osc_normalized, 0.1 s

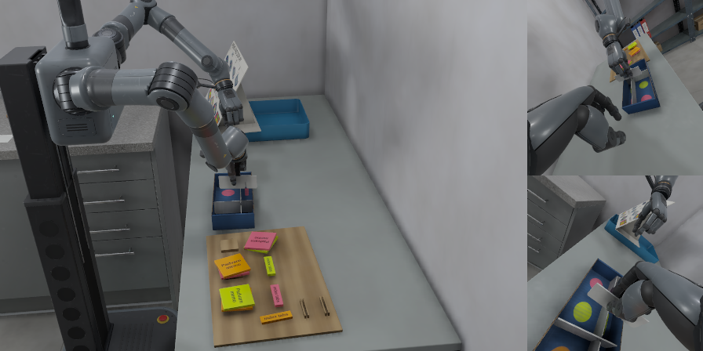R 464 -24 100, 1 6 -100, 11 99 7, 0, tips 17 38 123, 24 52 125, 6 52 124, -14 43 56. L 464 232 171, 4 -8 -100, -38 92 -8, 10, tips 17 -28 124, 25 -65 125, 6 -44 75, -13 -40 67. Base. Camera 454 -1511 909, 6 88 -47, 100 -9 -3

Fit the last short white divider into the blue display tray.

[-0.028, 0.079, -0.007, -0.002, -0.001, 0.053, 1.00, 0.000, 0.000, 0.000, 0.000, 0.000, 0.000, 0.000, 0.000, 0.000, 0.000, 0.000, 0.000, 0.000, 0.000, 0.000, 0.000, 0.000, 0.000, 0.79, 0.000, 0.000, 0.000, 0.000, 0.000, 0.000, 0.000, 0.000, 0.000, 0.000, 0.000, 0.000, 0.000, 0.000, 0.000]
